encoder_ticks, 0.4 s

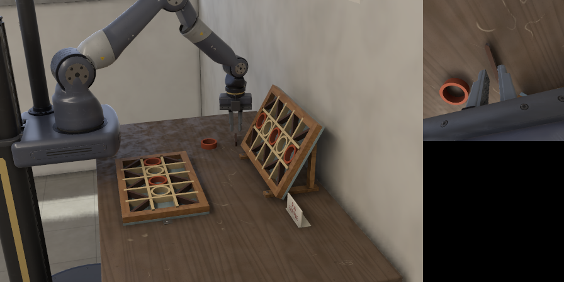R joints -12 63 70 0 46 -62, 584 112 56, 0 0 -100, 96 -26 0, 17. Torso joints 587. Base. Camera 133 -1520 755, 20 89 -41, 97 -23 -2
1911,2767,2848,2045,2576,1338,17,587,0,0,2048

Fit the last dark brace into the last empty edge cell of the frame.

1910,2804,2839,2044,2550,1333,22,587,0,0,2048
